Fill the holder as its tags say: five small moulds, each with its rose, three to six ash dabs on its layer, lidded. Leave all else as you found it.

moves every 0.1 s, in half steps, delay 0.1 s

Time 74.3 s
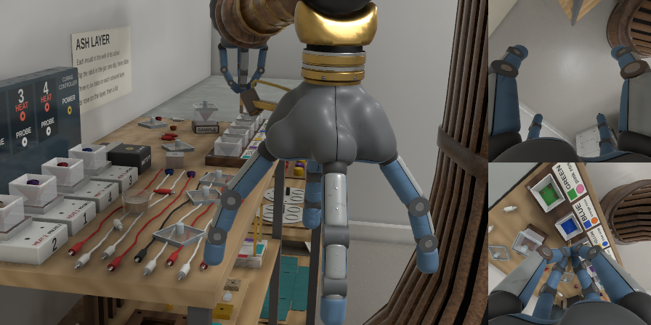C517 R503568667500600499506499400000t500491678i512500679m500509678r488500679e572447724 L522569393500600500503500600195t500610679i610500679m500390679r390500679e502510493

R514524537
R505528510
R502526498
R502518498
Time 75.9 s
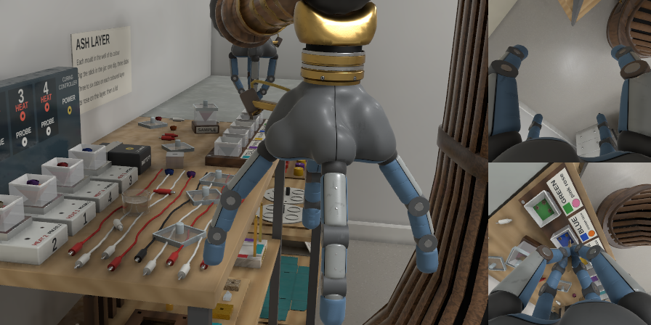C517 R509574668500600500506500400000t500491678i512500679m500509678r488500679e580450725 L522569393500600500503500600195t500610679i610500679m500390679r390500679e502510494

R502496500
R502476502
R489464507
R477464512e484466502
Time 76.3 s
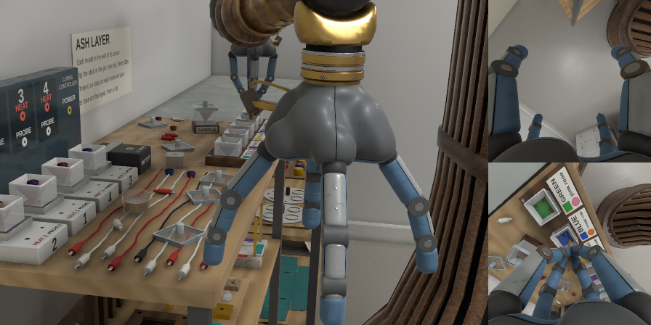C517 R509572668500600500506500400000t500491678i512500679m500509678r488500679e579450725 L522569393500600500503500600195t500610679i610500679m500390679r390500679e502510494

R485478508
hold
R500498498
hold
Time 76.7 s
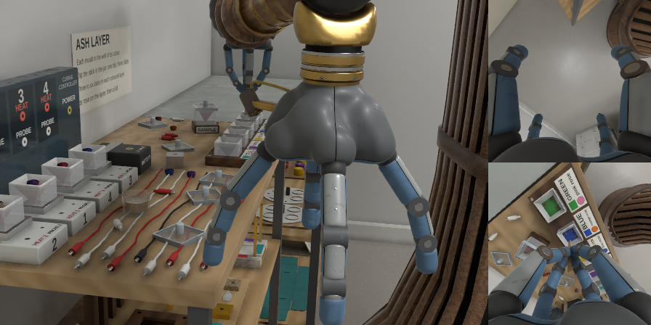C517 R506568670500600500506500400000t500491678i512500679m500509678r488500679e578445725 L521569393500600500503500600195t500610679i610500679m500390679r390500679e502510494

hold
hold
hold
R502498496
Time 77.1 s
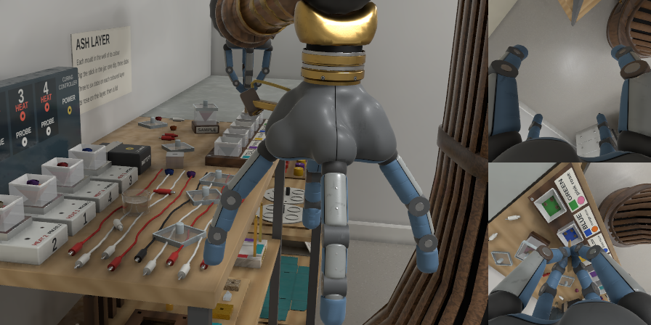C517 R506568670500600500506500400000t500491678i512500679m500509678r488500679e577446725 L522569393500600500503500600195t500610679i610500679m500390679r390500679e502510494

hold
hold
hold
R499488486
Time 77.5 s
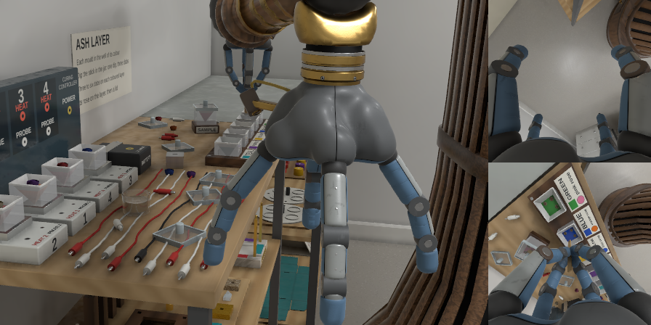C517 R506568669500600500506500400000t500491678i512500679m500509678r488500679e577446725 L522569393500600500503500600195t500610679i610500679m500390679r390500679e502510494

R493478469
R484478441
R477482418
R472488406
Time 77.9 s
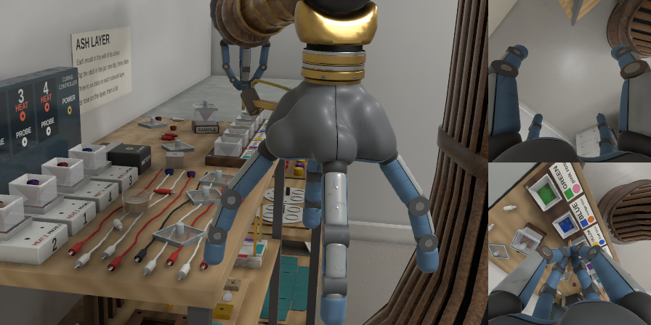C517 R503565660500600500506500400000t500491678i512500679m500509678r488500679e572446724 L522569393500600500503500600195t500610679i610500679m500390679r390500679e502510494

R469492401
R469494397
R471496398e405532460
R471498398e407530456
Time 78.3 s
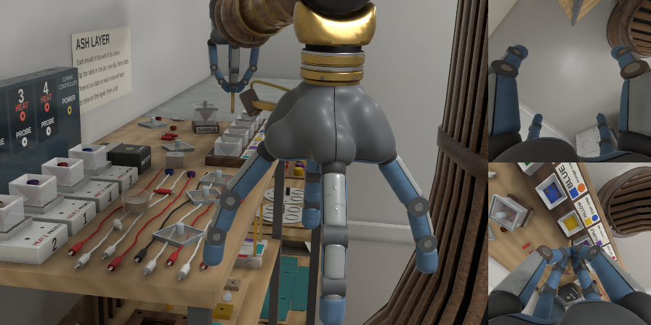C517 R496563638500600500506500400000t500491678i512500679m500509678r488500679e554453719 L521569393500600500503500600195t500610679i610500679m500390679r390500679e502510494

R469498399e408534447
R471500398e412534443
R471502400e415534437
R469502401e418532432
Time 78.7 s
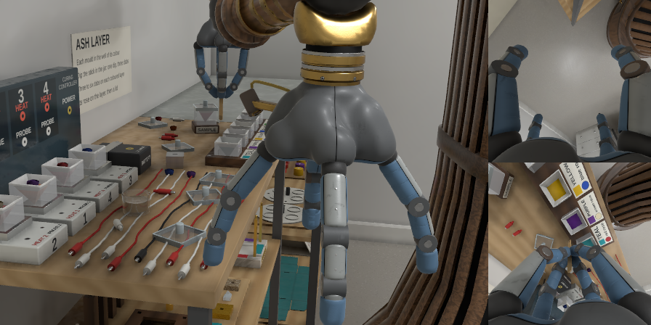C517 R488563616500600500506500400000t500491678i512500679m500509678r488500679e533460707 L521569393500600500503500600195t500610679i610500679m500390679r390500679e502510494

R469502401e422530428
R471502400e426528423
R471504400e431526421
R469504401e435524416
